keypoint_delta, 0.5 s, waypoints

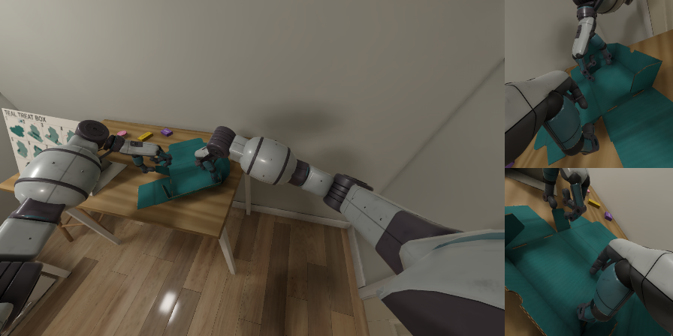R -204 566 525, -3 100 -2, -67 -1 74, 47, tips 20 12 152, 21 104 154, 8 54 93. L -411 539 523, 12 99 7, -91 14 -39, 20, tips 23 -30 132, 25 -86 135, 8 -54 93. Base. Head -24 46. Camera 587, 0 72 70, 100 0 0

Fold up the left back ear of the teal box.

R498524503503498498509502491t498503500i502502500m500500500 L540495521506499500497500496t502495500i500499500m500500500 B500500499
